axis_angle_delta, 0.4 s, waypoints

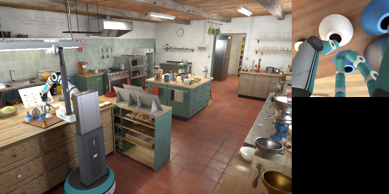R 659 107 77, -1 0 -100, 87 50 0, 19, tips 0 -18 146, 113 -37 129, 11 14 147, -10 14 146, -111 -36 131. Base. Camera -1758 1084 975, 59 -75 -30, -78 -62 0

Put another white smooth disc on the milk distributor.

position: -0.1 0.1 -2.7; rotation: 0.02 -0.88 -0.47 0.2; gripper: 1.9; thumb: 0.0 0.1 0.0; index: 0.0 0.0 0.0; middle: 0.0 0.0 0.0; ring: 0.0 0.0 0.0; little: -0.2 -0.1 -0.1
base: 0.0 0.0 0.0
